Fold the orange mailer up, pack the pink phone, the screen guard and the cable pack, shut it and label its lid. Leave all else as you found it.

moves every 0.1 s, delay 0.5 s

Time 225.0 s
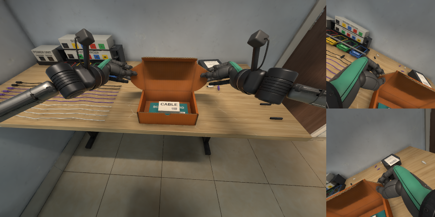C545 R537557355429546554561500580000t515540624i521552625m503552625r487552622l473549609e621536255 L473559357576546546552501415000t516461624i523448625m504448624r487449622l472449610e385552260 E500531

hold
L503501499500500500500
hold
L503502501
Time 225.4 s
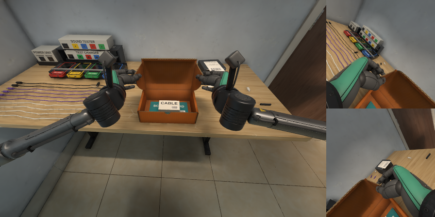C545 R532557352450529582585499552000t515539624i521552625m503552625r488550622l473549609e611547267 L477559353556529578581501441000t517461624i523447625m504448624r488450621l472449610e397566267 E500531

Rt502522491i499489495m501494498r500498499 Lt500481492i498513494
R495499499500501500500t501509497i500495498m501498499r500499500 L505501499499500500500t500492497i499505498m500502499r500501500
R492499498500503500500t500499500i500501500m500501500r500501500e489509507 L507501498499498500500t500501500i500499500m500499500r500499500
R490499498500504501500t500499500l500501500e486513508 L509501498499496500500t500501500m500499500l500499500
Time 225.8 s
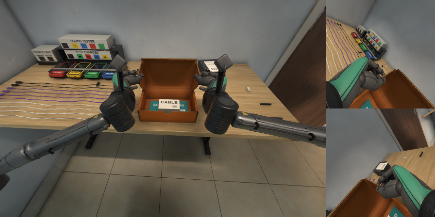C545 R531557352456526586589500545000t515539624i521552625m503552625r488550622l473549609e608551270 L479558352550526583585500448000t517461624i522447625m503448624r488450621l472449610e401569269 E500531

R491500499500504501500t500498500i500501500m499502500r500502500l500503500e486513508 L510502498500496499500t500502500i500499500m500498500r500498500l500497500
R491501499t500498499i500500499r500502500l500504500e489511506 L509502498t500502500i500499500m500498500r500497500l500496500
R491500499500499500500t500496499i500503499m500504499r500505500l500505500e492510503 L509502498499501500500t500504500i500497499m500496500r500494500l500495500
R491499499499497500500t500490500i500511500m501510500r500513500l499513500e495509500 L509501498499502501500t499510500i500489499m500490499r500487500l500487500
